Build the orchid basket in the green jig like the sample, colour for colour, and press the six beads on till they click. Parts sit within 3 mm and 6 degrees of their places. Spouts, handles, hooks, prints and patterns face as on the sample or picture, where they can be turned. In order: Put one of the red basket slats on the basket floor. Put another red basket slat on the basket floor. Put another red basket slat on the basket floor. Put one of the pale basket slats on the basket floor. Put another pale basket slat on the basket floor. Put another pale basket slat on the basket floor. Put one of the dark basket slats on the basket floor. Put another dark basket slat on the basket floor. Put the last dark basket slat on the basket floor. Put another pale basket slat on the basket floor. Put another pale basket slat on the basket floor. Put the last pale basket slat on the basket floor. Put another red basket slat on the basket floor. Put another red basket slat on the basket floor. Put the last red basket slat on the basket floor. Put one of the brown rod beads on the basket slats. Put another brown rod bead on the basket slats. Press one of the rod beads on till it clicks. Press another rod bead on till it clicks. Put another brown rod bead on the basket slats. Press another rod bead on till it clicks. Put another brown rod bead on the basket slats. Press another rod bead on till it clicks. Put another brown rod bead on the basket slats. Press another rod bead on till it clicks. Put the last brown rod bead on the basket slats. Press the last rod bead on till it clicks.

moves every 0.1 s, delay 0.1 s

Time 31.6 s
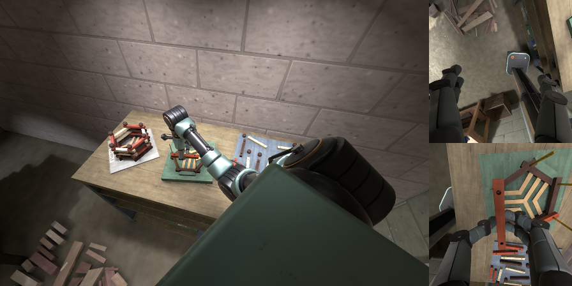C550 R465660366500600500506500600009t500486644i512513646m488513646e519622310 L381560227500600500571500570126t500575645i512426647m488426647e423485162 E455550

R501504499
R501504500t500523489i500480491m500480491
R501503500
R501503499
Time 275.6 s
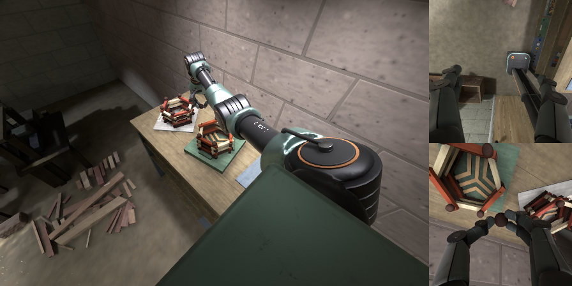C550 R483635427504599513404500529017t500482645i512515646m488516647e515582347 L381561227500600500571500570126t500575645i512426647m488426647e423485161 E455550

R501523498e499519500 L501524499e497521502
R501520498e499518500 L501520498e499519502
R501517498e499517501 L501518498e500518502
R502518498e499517501 L501518498e500519503
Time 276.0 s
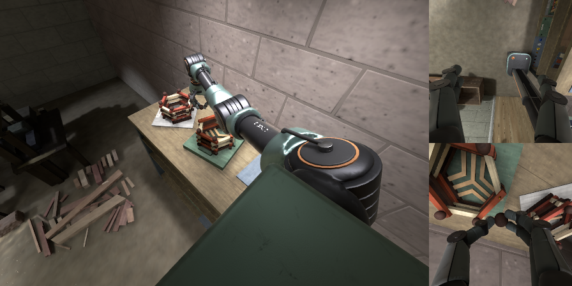C550 R483636427504599513404500529017t500482645i512515646m488516647e515581347 L381562227500600500571500571126t500575645i512426647m488426647e422484161 E455550

R501518498e499517501 L501518499e500519503
R501518499e498517501 L501518499e500518503
R501513499e499516501 L501514499e502516504
R501507499e499511501 L501507499e503511504
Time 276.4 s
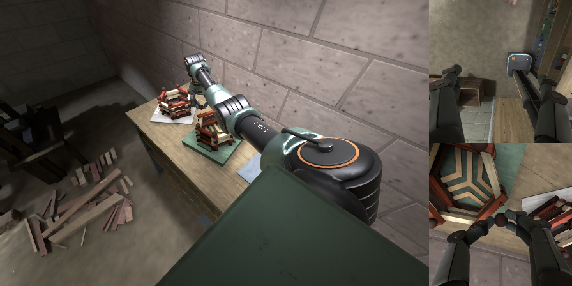C550 R483635427504599513404500529017t500482645i512515646m488516647e515582347 L381561227500600500571500570126t500575645i512426647m488426647e423485161 E455550

hold
hold
L501500498
R501499498
